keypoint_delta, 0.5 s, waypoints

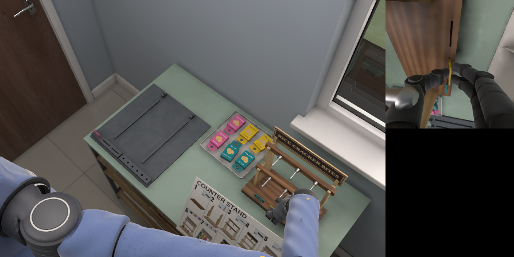R 277 1547 563, -14 95 29, -68 12 -72, 0, tips 0 -11 176, 15 11 178, -15 11 178. Base. Camera 1620, -4 85 53, 100 4 0

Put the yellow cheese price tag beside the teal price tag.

R495503508508504494508504494t500504498i500497499m500497499 B500500500
